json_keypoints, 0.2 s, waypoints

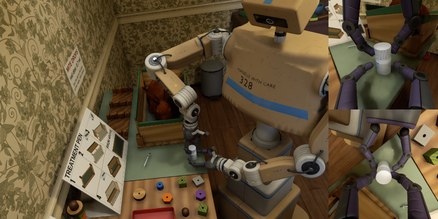R 292 -193 71, 0 0 -100, 97 24 0, 28, tips 0 -22 145, 0 23 146. L 292 -183 31, 15 -95 -26, -99 -15 0, 47, tips 0 32 146, 0 -31 146. Base. Camera 850 468 984, -44 -66 -61, -78 62 -12
{"right": {"points": [291.9, -193.3, 191.4, 268.2, -199.0, 71.4, 315.2, -187.6, 71.4], "thumb": [0.0, -21.8, 145.4], "index": [0.0, 23.2, 146.3]}, "left": {"points": [273.7, -68.2, 62.2, 258.6, -187.8, 30.9, 324.6, -177.5, 31.0], "thumb": [0.0, 32.0, 145.9], "index": [0.0, -31.3, 146.4]}, "base": [0.0, 0.0, 0.000]}

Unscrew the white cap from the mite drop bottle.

{"right": {"points": [292.2, -193.7, 188.1, 276.1, -196.5, 68.1, 307.4, -189.0, 68.0], "thumb": [0.0, -0.4, 137.1], "index": [0.0, -9.7, 131.3]}, "left": {"points": [285.9, -71.9, 60.8, 262.8, -189.0, 29.5, 320.5, -186.1, 29.5], "thumb": [0.0, 27.9, 145.9], "index": [0.0, -27.0, 146.4]}}
